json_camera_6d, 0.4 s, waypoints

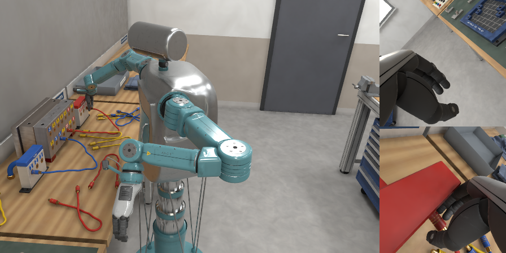R -617 -116 2029, -12 91 40, -17 -42 89, 31, tips 15 24 124, 21 71 125, 4 70 125. L -186 290 921, -5 89 45, 4 -45 89, 28, tips 15 -25 124, 21 -68 125, 4 -68 125. Base. Camera 919, 4 -89 -45
{"right": {"position": [-0.617, -0.116, 2.029], "rotation": [-0.978, -0.039, -0.205, -0.171, -0.415, 0.894], "gripper": 0.031, "thumb": [0.015, 0.024, 0.124], "index": [0.021, 0.071, 0.125], "middle": [0.004, 0.070, 0.125]}, "left": {"position": [-0.186, 0.290, 0.921], "rotation": [-0.998, -0.061, 0.017, 0.043, -0.450, 0.892], "gripper": 0.028, "thumb": [0.015, -0.025, 0.124], "index": [0.021, -0.068, 0.125], "middle": [0.004, -0.068, 0.125]}, "base": [0.000, 0.000, 0.000]}

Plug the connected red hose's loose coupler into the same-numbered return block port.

{"right": {"position": [-0.595, -0.114, 2.035], "rotation": [-0.983, -0.177, -0.040, 0.039, -0.418, 0.908], "gripper": 0.030, "thumb": [0.014, 0.025, 0.124], "index": [0.021, 0.070, 0.125], "middle": [0.005, 0.069, 0.125]}, "left": {"position": [-0.186, 0.290, 0.922], "rotation": [-0.998, -0.061, 0.017, 0.043, -0.450, 0.892], "gripper": 0.028, "thumb": [0.015, -0.025, 0.124], "index": [0.021, -0.068, 0.126], "middle": [0.004, -0.068, 0.125]}, "base": [0.000, 0.000, 0.001]}
